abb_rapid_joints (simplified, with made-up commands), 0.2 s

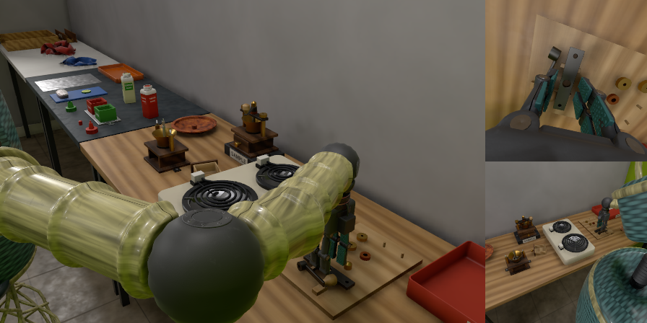R joints 117 77 53 106 92 78 -60, 646 -545 59, 0 -1 -100, 100 -7 0, 40. Torso joints 632. Base. Camera 22 -1004 667, 57 69 -44, 77 -64 -1
MoveAbsJ [116.6,77.1,53.4,105.8,92.3,78.3,-59.6], v10, fine, tool0;
g_MoveTo 39.8;
Set_torso [631.7];
Set_base [0.0,0.0,0.0];

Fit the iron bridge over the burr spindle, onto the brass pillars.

MoveAbsJ [115.4,77.0,52.7,105.3,92.1,76.2,-60.5], v80, fine, tool0;
g_MoveTo 39.1;
Set_base [0.1,0.0,0.0];
